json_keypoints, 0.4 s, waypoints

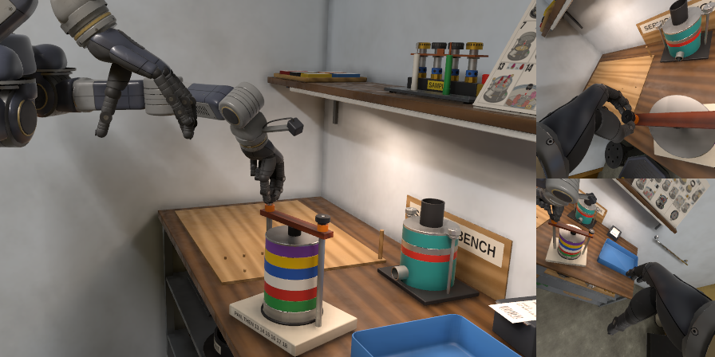R 339 -431 474, 0 0 -100, 100 0 0, 96, tips 15 -12 123, 21 106 124, 4 106 125, -13 107 122, -28 104 102. L 581 -84 273, 0 0 -100, -54 -84 0, 21, tips 16 -31 123, 23 -66 125, 6 -67 125, -10 -40 64, -21 -39 58. Base. Camera 379 -1206 589, 17 96 -24, 99 -17 2
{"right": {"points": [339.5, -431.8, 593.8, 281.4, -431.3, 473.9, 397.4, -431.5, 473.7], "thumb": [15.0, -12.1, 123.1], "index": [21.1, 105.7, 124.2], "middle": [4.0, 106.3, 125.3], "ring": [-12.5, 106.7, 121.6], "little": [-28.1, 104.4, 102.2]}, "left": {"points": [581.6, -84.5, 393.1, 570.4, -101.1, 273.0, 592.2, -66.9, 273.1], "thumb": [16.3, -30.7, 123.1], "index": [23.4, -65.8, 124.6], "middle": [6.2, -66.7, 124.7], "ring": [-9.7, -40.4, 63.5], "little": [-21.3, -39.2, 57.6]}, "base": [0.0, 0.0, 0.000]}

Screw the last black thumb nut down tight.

{"right": {"points": [339.6, -430.7, 594.1, 281.4, -430.8, 474.2, 397.4, -430.8, 474.0], "thumb": [14.9, -12.0, 123.1]}, "left": {"points": [582.8, -82.8, 393.7, 570.0, -86.5, 273.8, 594.2, -78.0, 273.6], "thumb": [18.5, -59.5, 111.0], "index": [21.4, -50.8, 119.8], "middle": [5.2, -49.6, 117.7], "ring": [-9.7, -40.3, 58.9], "little": [-20.4, -39.7, 54.7]}, "base": [-0.1, -0.2, 0.000]}
